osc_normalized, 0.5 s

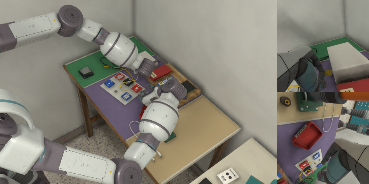R 717 -7 138, 29 90 -33, -79 3 -62, 13, tips 22 35 153, 23 82 155, 9 55 93. L 810 204 41, 26 18 -95, 19 -97 -13, 0, tips 24 -50 133, 28 -65 136, 9 -56 79. Base. Camera 87 -815 1234, 40 55 -74, 82 -58 1

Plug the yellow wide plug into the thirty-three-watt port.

[-0.021, 0.000, 0.036, 0.000, -0.011, 0.000, 0.79, 0.000, 0.000, 0.000, 0.000, 0.000, 0.000, 0.000, 0.000, 0.000, 0.088, 0.003, -0.003, 0.000, 0.000, 0.000, 1.00, 0.000, 0.000, 0.000, 0.000, 0.000, 0.000, 0.000, 0.002, -0.006, -0.002, 0.000, 0.001]
